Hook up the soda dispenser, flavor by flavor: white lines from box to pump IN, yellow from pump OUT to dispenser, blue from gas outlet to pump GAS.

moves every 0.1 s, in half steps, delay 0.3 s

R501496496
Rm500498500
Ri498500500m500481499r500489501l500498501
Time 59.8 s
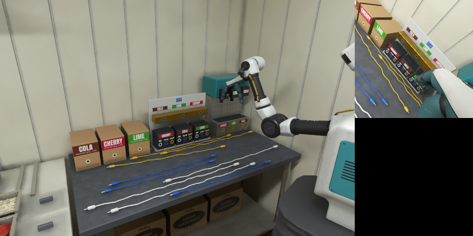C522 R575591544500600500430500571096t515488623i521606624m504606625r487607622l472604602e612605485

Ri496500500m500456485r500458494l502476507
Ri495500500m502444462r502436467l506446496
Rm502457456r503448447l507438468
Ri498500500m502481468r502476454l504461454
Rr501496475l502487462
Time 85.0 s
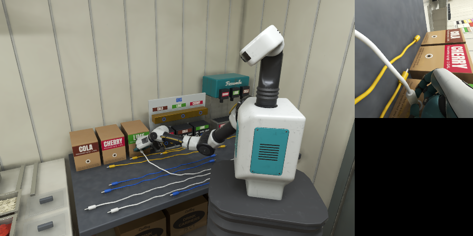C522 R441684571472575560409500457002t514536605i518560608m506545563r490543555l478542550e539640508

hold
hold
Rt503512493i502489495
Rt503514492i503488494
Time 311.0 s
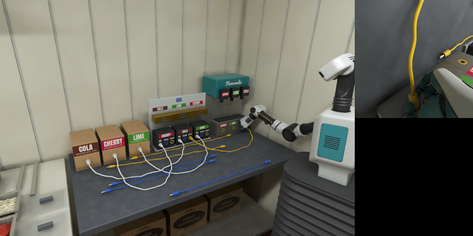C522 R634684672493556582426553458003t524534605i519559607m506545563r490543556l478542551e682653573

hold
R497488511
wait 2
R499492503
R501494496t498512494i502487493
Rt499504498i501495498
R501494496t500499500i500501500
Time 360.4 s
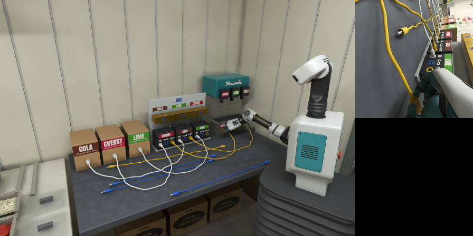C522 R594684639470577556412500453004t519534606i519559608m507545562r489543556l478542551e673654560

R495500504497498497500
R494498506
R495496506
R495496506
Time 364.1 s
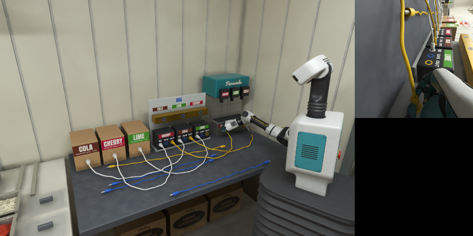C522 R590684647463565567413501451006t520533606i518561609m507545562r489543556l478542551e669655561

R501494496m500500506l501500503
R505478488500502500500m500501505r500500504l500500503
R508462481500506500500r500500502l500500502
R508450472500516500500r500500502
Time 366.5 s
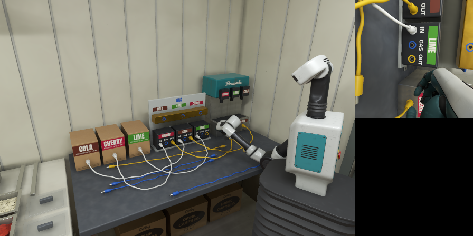C522 R584672616542568560419499558012t518528606i517566608m507544574r490540566l478539560e630676524

R485512461498540501500
R487528466500540500500
R492540473500536500500
R495546483500526500500
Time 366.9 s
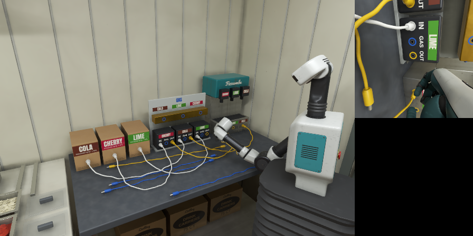C522 R582673608556568546438498578012t518528606i517566608m507544574r490540566l478539560e620672518

R498542492500514500500
R501526496
R501510497
hold
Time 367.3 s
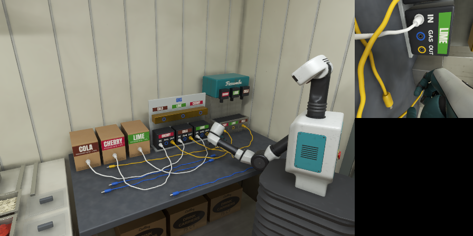C522 R580681602566569531458499591012t518528606i517566608m507544574r490540566l478539560e615670516

hold
hold
R501506497498502501500
R503518495498504501500
R505534494498504501500
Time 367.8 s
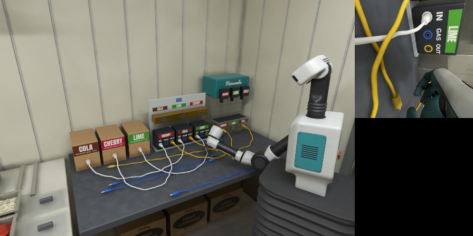C522 R580685602566569530460499592012t518528606i517566608m507544574r490540566l478539560e616670516

R502540493498504501500
R501534496500504500500
R501524496
R501512497
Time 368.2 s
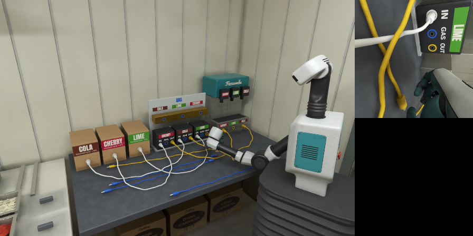C522 R580689601567569528462500593012t518528606i517566608m507544574r490540566l478539560e616670516

hold
hold
hold
Rt500505500i501494500
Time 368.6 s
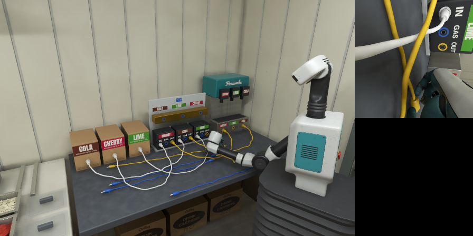C522 R580695601567569526464500593012t518528606i517566608m507544574r490540566l478539560e617671516

hold
hold
Ri501494500
Rt500499499i500498498m500500499r500500499l501500499
Rt500502498i500496497m500500497r500500497l501501498
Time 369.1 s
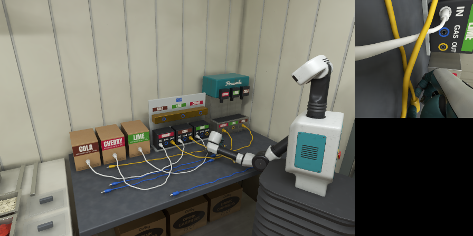C522 R580695601567569526464500593006t518532607i518561608m507544574r490540566l478539560e617671516

Rt501505497i501495496l501500497
Rt500503498i500498499m500500497r500500497l501500497
Rt500503499i501497500m500500497r500500497l501500497
Rm500500497r500500497
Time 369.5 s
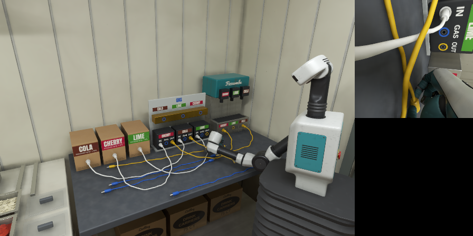C522 R580695601567569526464500593005t518531606i518559607m507544573r490540565l479539558e617671516

Rm500500497r500500497l500500498
Ri500496498m500500497r500501497l500501498
hold
R502494499i500495498m500500498
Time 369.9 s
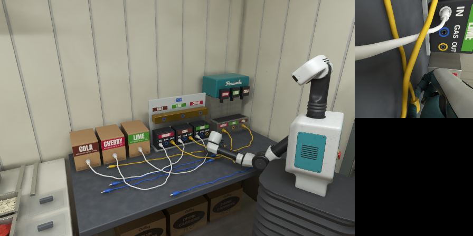C522 R580695601567569526464500593005t518532606i519560608m507544569r490540561l479539555e617671516

R517476507497494505500t500506497i501493497m500501498r500501499l500501499
R535454516495490510500i502492496m500501498r500501498
R557432528497490509500t500508496i502491496m500501498l500501498
R570422535499492504500m500500498r500501498
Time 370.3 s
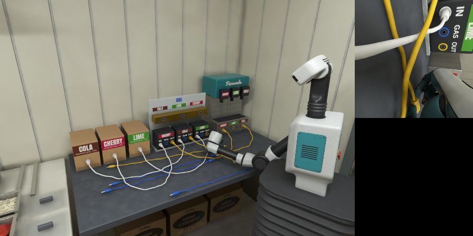C522 R580694601567569526463500593005t518532606i518559608m507544566r490541559l479540553e617671516

R576420541501496497500
R576422541504498492500
R577422543507502489500
R578422542507502487500
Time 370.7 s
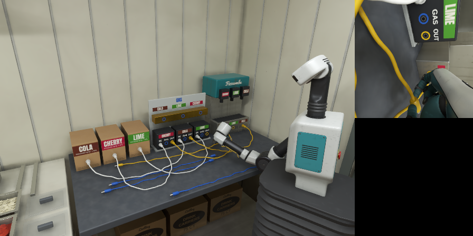C522 R592682607562573529457500590005t518533606i519559608m507545564r490542557l478541551e624674520

R580422542507504487500
R580422542507504487500
R576422541508504487500
R573416538508502487500
